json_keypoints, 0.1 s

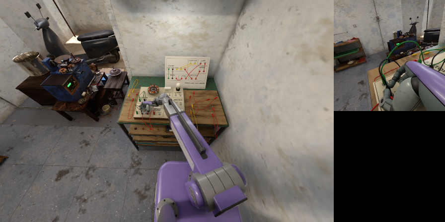R 531 397 924, -57 48 -67, 65 76 0, 0, tips 22 36 106, 20 55 102, 7 32 69, -8 29 65, -17 31 57. Base. Head 2 55. Camera 27 174 1666, 58 2 -82, 4 -100 0
{"arm": {"points": [599.1, 339.7, 1004.2, 524.7, 389.5, 923.6, 537.7, 404.8, 923.6], "thumb": [21.9, 35.7, 105.6], "index": [19.6, 54.6, 102.1], "middle": [6.8, 32.4, 69.5], "ring": [-7.5, 28.8, 64.8], "little": [-16.9, 30.8, 57.1]}, "base": [0.0, 0.0, 0.000], "head": [0.038, 0.953]}

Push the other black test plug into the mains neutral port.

{"arm": {"points": [598.0, 340.8, 1005.9, 523.5, 390.5, 925.4, 536.4, 405.8, 925.4], "thumb": [19.9, 55.7, 91.3], "index": [23.4, 38.4, 90.0], "middle": [6.8, 32.1, 70.1], "ring": [-7.7, 29.0, 63.7], "little": [-16.2, 30.7, 58.3]}}
